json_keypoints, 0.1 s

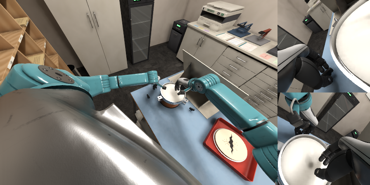R 530 93 120, -1 -1 -100, 67 74 -1, 20, tips 15 29 124, 21 64 125, 4 64 125. L 523 260 32, 0 0 -100, -94 -33 0, 20, tips 15 -30 124, 21 -64 126, 4 -64 125. Base. Camera 96 48 613, 42 38 -82, 67 -74 0
{"right": {"points": [530.4, 94.3, 240.0, 516.3, 78.8, 120.2, 542.9, 108.2, 119.8], "thumb": [15.3, 29.5, 124.1], "index": [21.1, 64.1, 125.1], "middle": [3.8, 64.1, 125.0]}, "left": {"points": [523.2, 260.0, 152.3, 504.0, 253.5, 32.3, 541.5, 266.7, 32.2], "thumb": [14.8, -29.6, 124.0], "index": [21.1, -64.3, 125.6], "middle": [4.0, -64.5, 125.0]}, "base": [0.0, 0.0, 0.000]}

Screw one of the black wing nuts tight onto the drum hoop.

{"right": {"points": [530.4, 94.2, 236.5, 516.3, 78.8, 116.7, 542.9, 108.2, 116.3], "thumb": [15.4, 29.1, 124.2], "index": [21.1, 63.6, 124.8], "middle": [3.8, 64.1, 124.6]}, "left": {"points": [523.0, 260.1, 152.3, 504.5, 253.7, 32.4, 540.7, 266.6, 32.3], "thumb": [14.7, -31.1, 123.9], "index": [21.1, -61.2, 125.6], "middle": [4.0, -62.4, 125.0]}}
